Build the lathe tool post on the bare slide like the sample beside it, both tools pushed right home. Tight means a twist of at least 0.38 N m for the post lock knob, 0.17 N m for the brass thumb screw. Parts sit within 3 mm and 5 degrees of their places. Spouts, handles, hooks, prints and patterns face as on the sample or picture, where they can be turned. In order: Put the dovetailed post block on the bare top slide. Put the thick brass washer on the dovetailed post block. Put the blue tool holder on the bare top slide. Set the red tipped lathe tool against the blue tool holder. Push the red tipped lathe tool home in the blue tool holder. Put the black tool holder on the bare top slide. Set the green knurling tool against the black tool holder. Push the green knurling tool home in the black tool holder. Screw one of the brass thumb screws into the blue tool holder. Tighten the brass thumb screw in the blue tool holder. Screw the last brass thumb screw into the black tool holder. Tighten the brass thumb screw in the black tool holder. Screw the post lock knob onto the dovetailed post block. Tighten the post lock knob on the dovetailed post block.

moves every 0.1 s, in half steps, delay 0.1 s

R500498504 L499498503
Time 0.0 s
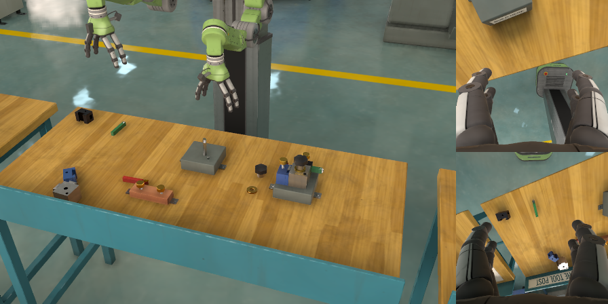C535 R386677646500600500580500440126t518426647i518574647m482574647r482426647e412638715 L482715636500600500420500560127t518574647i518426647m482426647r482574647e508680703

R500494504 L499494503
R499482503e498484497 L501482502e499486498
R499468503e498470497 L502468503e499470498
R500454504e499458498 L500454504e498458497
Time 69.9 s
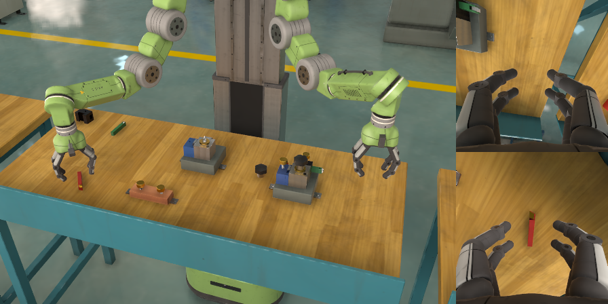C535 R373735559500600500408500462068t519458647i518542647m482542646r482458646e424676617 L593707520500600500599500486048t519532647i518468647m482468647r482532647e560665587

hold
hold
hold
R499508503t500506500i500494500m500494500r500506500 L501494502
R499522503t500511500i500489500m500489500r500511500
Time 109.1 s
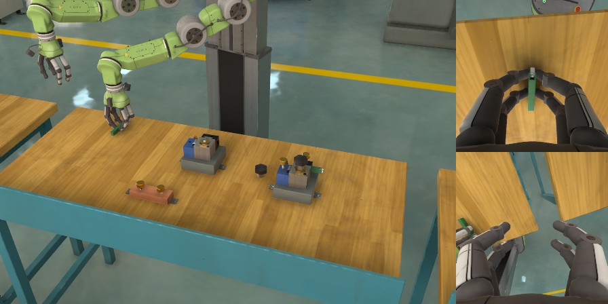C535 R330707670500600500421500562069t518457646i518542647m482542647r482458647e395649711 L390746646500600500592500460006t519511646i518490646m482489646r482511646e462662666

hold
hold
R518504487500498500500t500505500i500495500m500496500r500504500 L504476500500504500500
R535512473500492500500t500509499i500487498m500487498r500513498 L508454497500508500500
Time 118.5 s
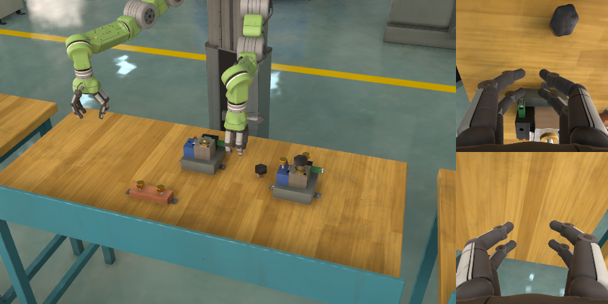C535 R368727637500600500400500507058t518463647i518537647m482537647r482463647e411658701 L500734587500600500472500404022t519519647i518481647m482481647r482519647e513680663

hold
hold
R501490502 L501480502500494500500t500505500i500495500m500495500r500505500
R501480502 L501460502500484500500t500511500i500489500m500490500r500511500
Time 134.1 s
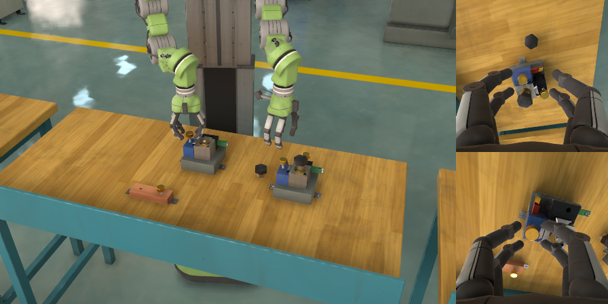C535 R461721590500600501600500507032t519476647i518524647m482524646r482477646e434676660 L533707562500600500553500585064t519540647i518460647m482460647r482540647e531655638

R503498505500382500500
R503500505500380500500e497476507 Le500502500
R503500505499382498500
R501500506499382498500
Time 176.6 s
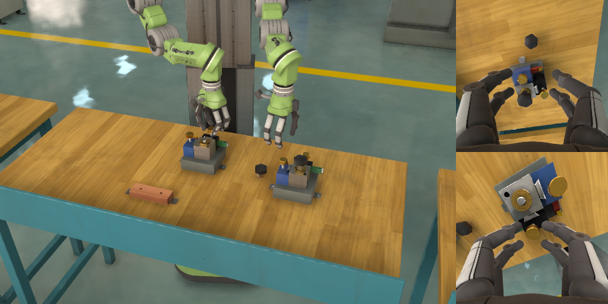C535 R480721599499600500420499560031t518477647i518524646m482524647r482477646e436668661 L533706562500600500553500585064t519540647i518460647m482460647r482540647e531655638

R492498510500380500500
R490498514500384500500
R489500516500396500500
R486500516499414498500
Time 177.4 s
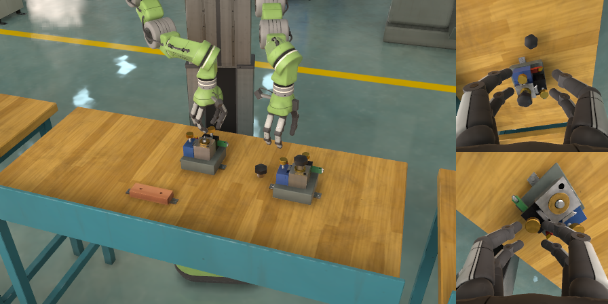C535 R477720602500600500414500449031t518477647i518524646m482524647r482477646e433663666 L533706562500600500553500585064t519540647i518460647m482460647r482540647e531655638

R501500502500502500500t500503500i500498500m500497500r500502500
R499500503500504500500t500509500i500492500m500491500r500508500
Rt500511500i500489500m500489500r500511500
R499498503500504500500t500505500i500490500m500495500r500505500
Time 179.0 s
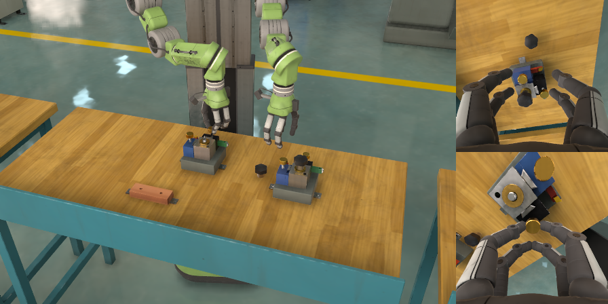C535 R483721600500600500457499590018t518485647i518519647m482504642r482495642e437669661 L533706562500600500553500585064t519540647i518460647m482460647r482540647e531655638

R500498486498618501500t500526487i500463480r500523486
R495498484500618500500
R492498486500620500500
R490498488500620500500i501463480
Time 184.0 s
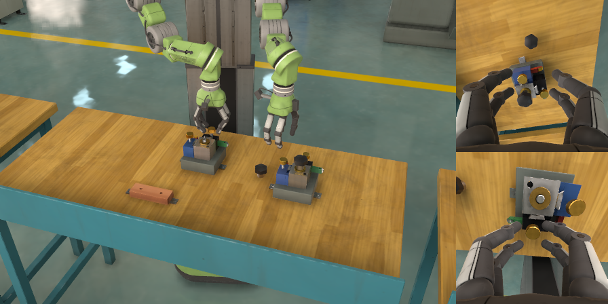C535 R479721600500600500400500508032t518476646i518524646m482524646r482477646e435666663 L533706562500600500553500585064t519540647i518460647m482460647r482540647e531655638

R486498516500414500500
R490498511500448500500
hold
R500500500
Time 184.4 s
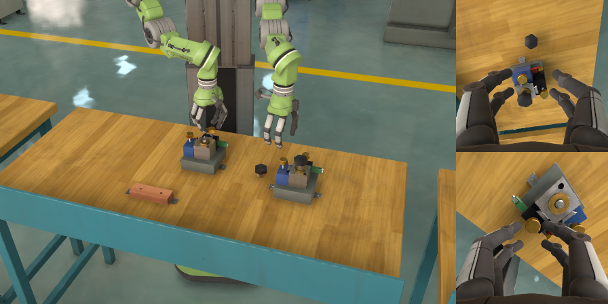C535 R477721602500600500414500449032t518476646i518524646m482524646r482477646e433663666 L533706562500600500553500585064t519540647i518460647m482460647r482540647e531655638

R500500500
hold
hold
Rt500505500i500495500m500495500r500505500
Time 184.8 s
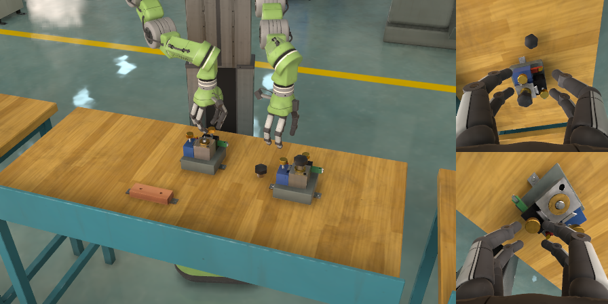C535 R477721602500600500415500448032t518476646i518524646m482524646r482477646e433663665 L533706562500600500553500585064t519540647i518460647m482460647r482540647e531655638

R499498503499502498500t500511500i500489500m500489500r500511500
R499498503499504498500t500511500i500489500m500489500
R499500503500504500500t500506497i500489496m500489496r500511496
Rt500517490i500471485m500475486r500524486
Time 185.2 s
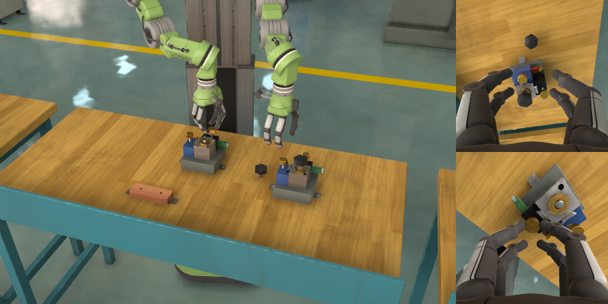C535 R477720602501600500414500449021t518483647i518520648m482516647r482485646e433663666 L533706562500600500553500585064t519540647i518460647m482460647r482540647e531655638

R502500503500508500500t500528483i500457472m500465475r500535475
R507498503500536500500t500530482i500457471m500470478r500530478
R510498505500568500500t500533482i500455470m500469479r500531479
R514498503498596501500t500532482
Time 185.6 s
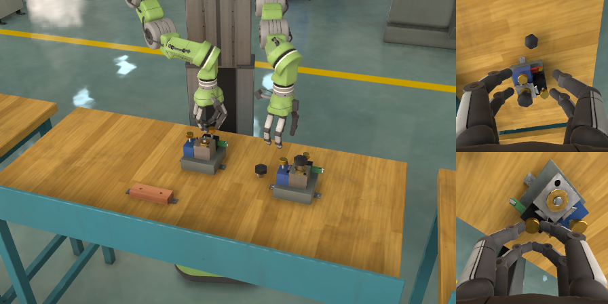C535 R477721602500600500406500466018t518484645i518517646m482505640r482495640e433664665 L533706562500600500553500585064t519540647i518460647m482460647r482540647e531655638

R517498501498610501500m500469479e508510490
R517498497500618500500m500469478
R516498495499620498500
R514498492499620498500
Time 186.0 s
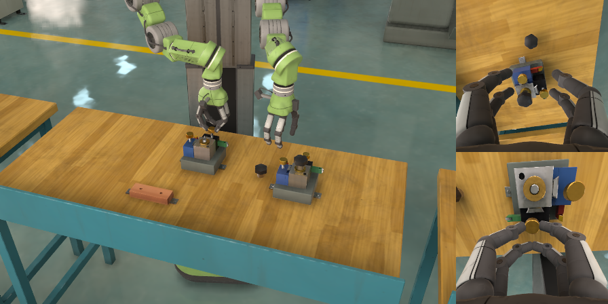C535 R481721602500600500410500544017t518484645i518518646m482505641r482495641e435666663 L533706562500600500553500585064t519540647i518460647m482460647r482540647e531655638

R511498488500618500500
R508498486500618500500
R504498483500620500500
R499498484500620500500
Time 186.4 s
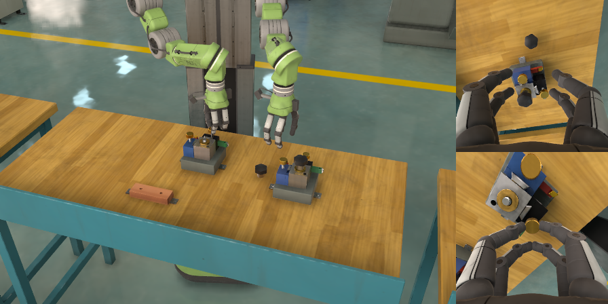C535 R483721599500600500476500597017t518484645i518518646m482505641r482495641e437670660 L533706562500600500553500585064t519540647i518460647m482460647r482540647e531655638

R497498483500620500500
R490498485500618500500
R487498487500618500500
R486498490498618501500
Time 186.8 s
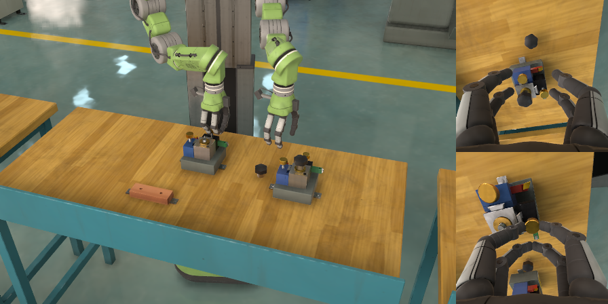C535 R482721595500600501559499581017t518484645i518518646m482505641r482495641e439674657 L533706562500600500553500585064t519540647i518460647m482460647r482540647e531655638

R484498493499620503500
R482498497500620500500
R481498500500620500500
R482498504500618500500
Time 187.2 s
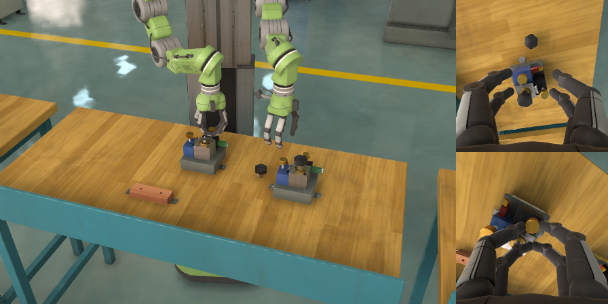C535 R479721594500600500598500518017t518484645i518518646m482505641r482495641e439677657 L533706562500600500553500585064t519540647i518460647m482460647r482540647e531655638

R482498509500618500500
R484498512500618500500
R486498516500618500500
R490498518500620500500
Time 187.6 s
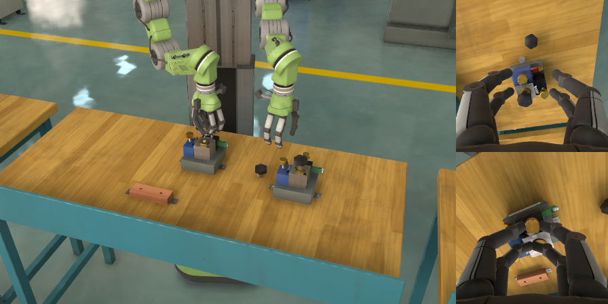C535 R475721595500600500570500429017t518484645i518518646m482505641r482495641e437680658 L533706562500600500553500585064t519540647i518460647m482460647r482540647e531655638

R493498519500616500500
R496498517502604499500
R498498515502586499500
R499498510500552500500
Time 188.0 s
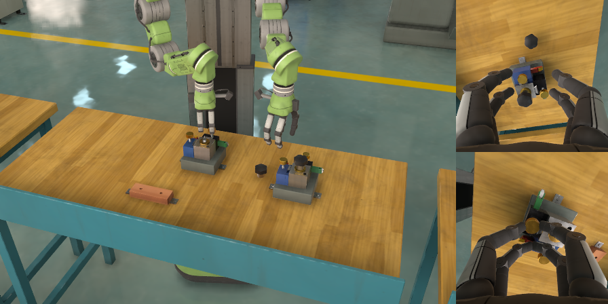C535 R474721598500600500505500400017t518484645i518518646m482505641r482495641e436683661 L533706562500600500553500585064t519540647i518460647m482460647r482540647e531655638

hold
hold
hold
R499498503500498500500t500517492i499474488m500483490r500517490
R499496503500496500500t500499500i500499500m500499500r500501500
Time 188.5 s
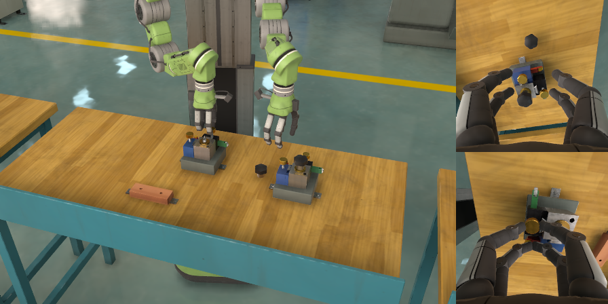C535 R474721599500600500483500402017t518484645i518518646m482505641r482495641e436684661 L533706562500600500553500585064t519540647i518460647m482460647r482540647e531655638

Ri500501500m500501500r500499500
R500498500500492500500t500499500i500501500m500501500r500499500
R506498499500464500500t500499500i500501500m500501500r500499500
R513498494500432500500t500498500i500501500m500502500r500498500e505486492
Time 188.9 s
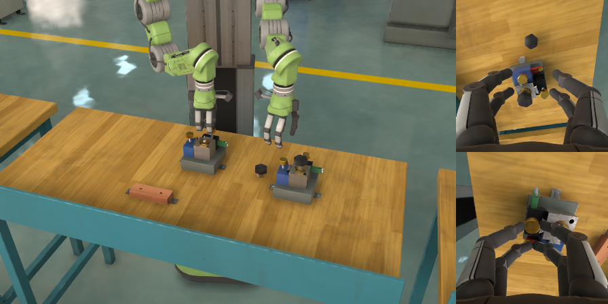C535 R474721599500600500486500401023t518482646i518520646m482507642r482493642e436684661 L533706562500600500553500585064t519540647i518460647m482460647r482540647e531655638

R516500495500404500500t500495500i500504500m500510502r500490502
R513500499502388499500t500496501m500512503r500487503
R509500499502382499500i500502500m500512504r500488504
R503498498499380498500m500508503r500492503
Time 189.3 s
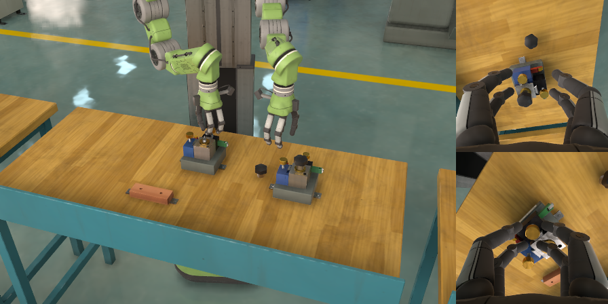C535 R478721598500600501557501418031t518477646i518524647m482517644r482483644e437681659 L533706562500600500553500585064t519540647i518460647m482460647r482540647e531655638

R502498499499380498500t501499500m500505501
R502500499500382500500r500497500
R503500501500382500500m500502500r500498500
R504498502500380500500
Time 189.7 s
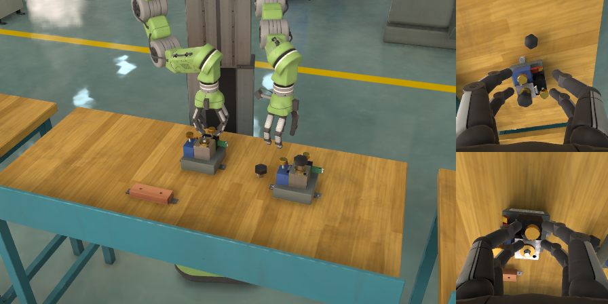C535 R478721597500600501600500491032t519476646i518524647m482523646r482477646e437678659 L533706562500600500553500585064t519540647i518460647m482460647r482540647e531655638

R504498502500380500500
R504500502499380498500
R503500505499380498500
R503498505500380500500
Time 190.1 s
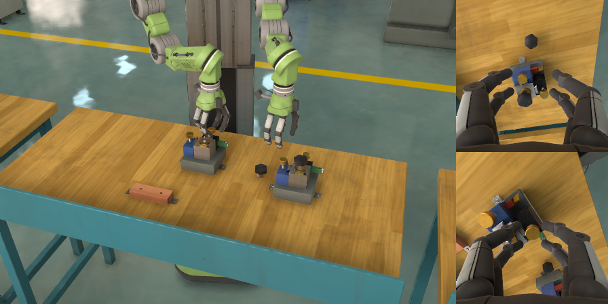C535 R479721597500600501571499571032t519476646i518524647m482524646r482476646e437675659 L533706562500600500553500585064t519540647i518460647m482460647r482540647e531655638

R501498506498380501500e498476504
R501500506500380500500
R500500507500380500500
R499498506499382498500
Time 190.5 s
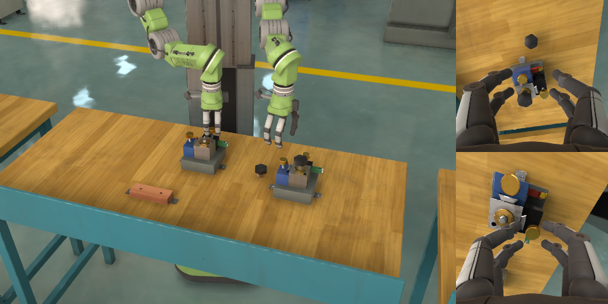C535 R480721598499600500501500600032t519476646i518524647m482524646r482476646e437671660 L533706562500600500553500585064t519540647i518460647m482460647r482540647e531655638

R497498507499380498500
R497498507500380500500
R497500507500380500500
R496498505500382500500
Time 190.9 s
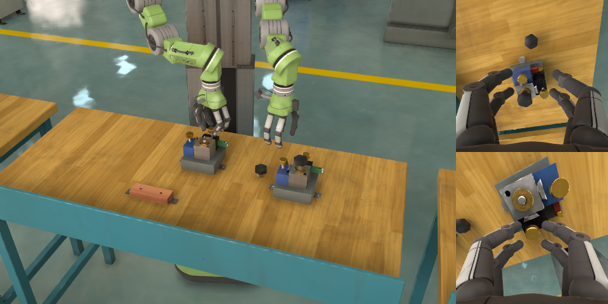C535 R480721599500600500417500556032t519476646i518524647m482524646r482476646e436668661 L533706562500600500553500585064t519540647i518460647m482460647r482540647e531655638

R492498510499380498500
R491498515499384498500
R486500516500396500500
R487500513500414500500
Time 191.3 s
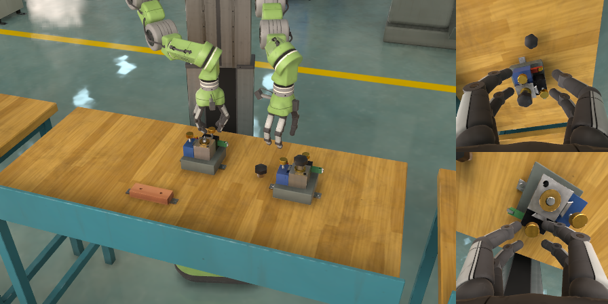C535 R478721601500600500403500475032t519476646i518524647m482524646r482476646e434664664 L533706562500600500553500585064t519540647i518460647m482460647r482540647e531655638

R491500508500448500500
hold
R498498501
hold
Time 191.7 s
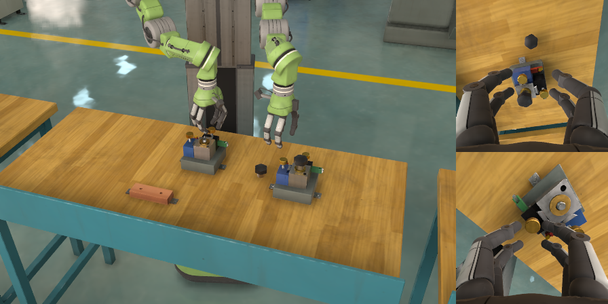C535 R477721602500600500416500446032t519476646i518524647m482524646r482476646e433663666 L533706562500600500553500585064t519540647i518460647m482460647r482540647e531655638

Rt500502500i500497500m500498500r500502500
Rt500508500i500492500m500492500r500508500
R499500503500502500500t500511500i500489500m500489500r500511500
R499500503500504500500t500503499i500494498m500494498r500506498
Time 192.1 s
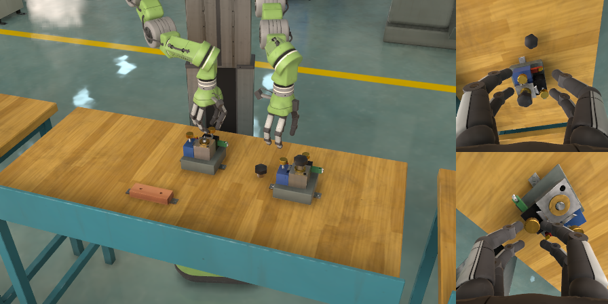C535 R476721602500600500416500446023t519481646i518520647m482520646r482481646e433663666 L533706562500600500553500585064t519540647i518460647m482460647r482540647e531655638

R500500504500504500500t500512494i500478490m500481491r500519491
R500500504500504500500t500525486i500462477m500468480r500532480
R502498503500508500500t500532481i500455469m500464474r500536474
R505498504500536500500i500456470m500471480r500529480
